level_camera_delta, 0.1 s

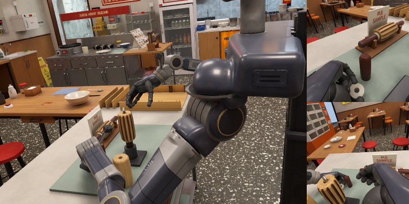R -104 366 960, -25 67 -70, -94 0 34, 76, tips 15 1 124, 21 92 126, 4 92 125, -13 93 122, -27 93 108. L -262 565 838, 31 86 40, 80 0 -61, 16, tips 17 -25 107, 18 -67 108, 6 -45 65, -10 -41 58, -22 -41 52. Base. Camera 581, -4 36 93, 99 12 0

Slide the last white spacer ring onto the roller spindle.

R500500500t500499500i500500500m500500500r500500500l500501500 L501478499500500500498t500500499i500503499m500501502r500499501l501501501 B500500500
